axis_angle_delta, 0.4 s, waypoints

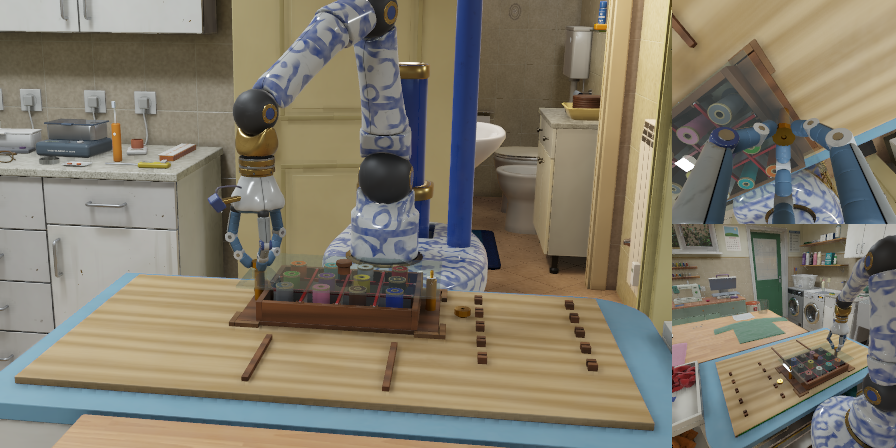R 389 -181 90, 0 0 -100, -88 -47 0, 19, tips 0 -17 146, 15 9 146, -16 8 146. Base. Camera 1688 159 501, -96 -15 -25, -16 99 1

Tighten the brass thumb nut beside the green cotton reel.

position: 0.0 0.0 0.2; rotation: 0.00 0.00 -1.00 39.2; gripper: 1.3; thumb: 0.0 -0.1 0.0; index: 0.1 0.0 0.0; middle: -0.1 0.0 0.0
base: 0.0 0.0 0.0
